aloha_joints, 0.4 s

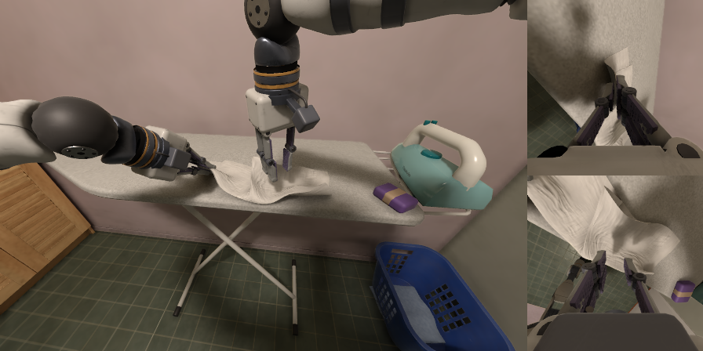R joints 156 2 63 73 -50 -83 28, 458 -2 964, 14 -6 -99, 50 -86 13, 29. L joints 143 61 71 126 -111 -55 -35, 498 175 923, 70 -26 -67, 63 -23 74, 3. Torso joints 376. Camera 154 6 1151, 82 6 -57, 7 -100 0
[2.503, 1.062, 1.236, 2.205, -1.940, -0.960, -0.608, 0.02, 2.731, 0.032, 1.095, 1.269, -0.871, -1.457, 0.483, 0.24, 0.376]

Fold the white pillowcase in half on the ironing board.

[2.500, 1.061, 1.234, 2.205, -1.942, -0.959, -0.607, 0.00, 2.755, 0.146, 1.140, 1.445, -0.993, -1.415, 0.269, 0.24, 0.377]
